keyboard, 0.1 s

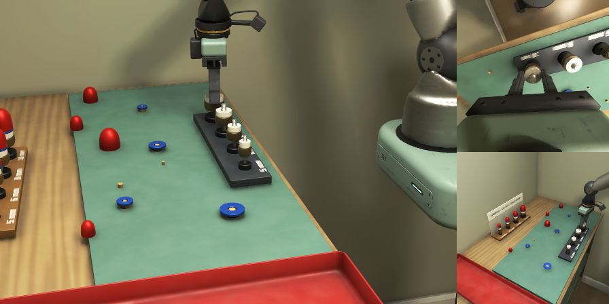R -31 493 1376, 0 100 0, 4 0 -100, 36. Camera 1435, 0 41 91, 100 1 0

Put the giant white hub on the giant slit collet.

> z12
